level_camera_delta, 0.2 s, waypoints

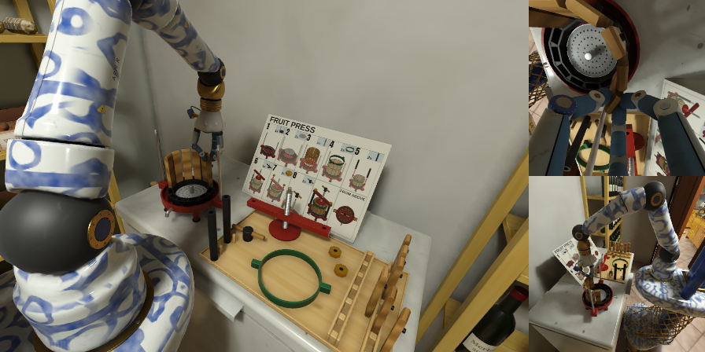R -151 342 695, -6 100 -4, 92 7 38, 7, tips 0 -15 146, 6 7 144, -7 7 144. Base. Camera 514, 3 50 87, 100 -5 0

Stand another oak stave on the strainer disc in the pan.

R500499500500500500503t500498500i502501500m498501500
